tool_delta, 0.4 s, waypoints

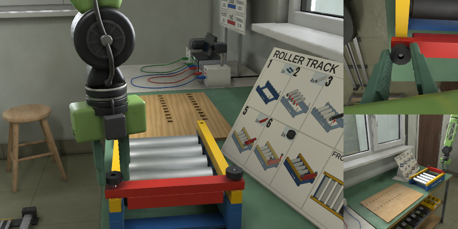R -103 320 592, 1 100 0, 92 -1 39, 29. Base. Camera 434, -1 32 95, 100 2 0

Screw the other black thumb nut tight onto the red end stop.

R500500501500500574473 B500500500
